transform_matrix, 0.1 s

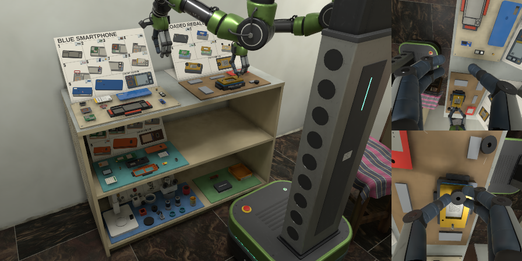R 487 -36 832, -4 0 -100, -99 -15 4, 17, tips 0 -17 145, 12 17 146, -12 17 146. L 452 401 1014, -1 0 -100, 100 -1 -1, 39, tips 0 28 145, 12 -28 147, -12 -28 146. Base. Camera -633 920 1365, 73 -45 -52, -53 -85 0
right matrix: 0.145 -0.989 -0.040 0.487 -0.989 -0.145 -0.005 -0.036 -0.001 0.040 -0.999 0.832; gripper: 0.017; thumb: 0.000 -0.017 0.145; index: 0.012 0.017 0.146; middle: -0.012 0.017 0.146
left matrix: 0.009 1.000 -0.006 0.452 1.000 -0.009 0.000 0.401 0.000 -0.006 -1.000 1.014; gripper: 0.039; thumb: 0.000 0.028 0.145; index: 0.012 -0.028 0.147; middle: -0.012 -0.028 0.146
base: 0.000 0.000 0.000

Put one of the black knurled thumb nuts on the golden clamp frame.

right matrix: 0.146 -0.989 -0.038 0.488 -0.989 -0.146 -0.005 -0.037 -0.001 0.038 -0.999 0.826; gripper: 0.002; thumb: 0.000 -0.010 0.142; index: 0.012 0.012 0.144; middle: -0.012 0.011 0.144
left matrix: 0.009 1.000 -0.006 0.452 1.000 -0.009 -0.001 0.401 -0.001 -0.006 -1.000 1.014; index: 0.012 -0.027 0.147
